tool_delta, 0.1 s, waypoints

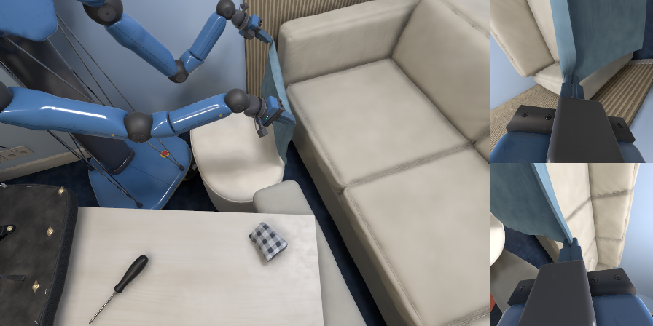R 134 735 602, 81 57 12, 57 -82 8, 3. L 71 732 1055, 74 66 10, -65 68 34, 3. Camera 1497, -3 86 50, 100 4 0

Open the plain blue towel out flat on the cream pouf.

R500500500500500500497 L501500500500500500498
